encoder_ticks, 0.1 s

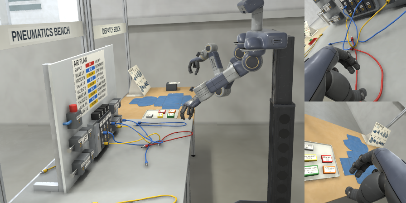R joints 31 34 10 121 -3 -106 -6, 413 -459 1151, 16 -13 -98, 77 -60 21, 27, tips 15 26 124, 24 68 126, 6 68 125, -10 40 66, -21 39 59. L joints -9 57 -93 78 20 -115 134, 447 -15 940, 22 11 -97, -65 -72 -23, 40, tips 15 -19 125, 24 -74 125, 6 -74 126, -10 -40 66, -22 -39 60. Torso joints 692. Base. Camera 324 2021 1557, 16 -96 -24, -99 -15 -5
2400,2433,2161,3428,2016,846,1984,27,15,26,124,24,68,126,6,68,125,-10,40,66,-21,39,59,1944,2700,987,2935,2271,742,3574,40,15,-19,125,24,-74,125,6,-74,126,-10,-40,66,-22,-39,60,692,0,0,2048

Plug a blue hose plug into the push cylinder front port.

2400,2433,2161,3428,2016,847,1984,27,15,26,124,24,68,126,6,68,125,-10,40,66,-21,39,59,1980,2698,918,3006,2232,749,3543,40,15,-19,125,23,-75,125,6,-74,126,-10,-40,66,-21,-39,59,692,0,0,2048
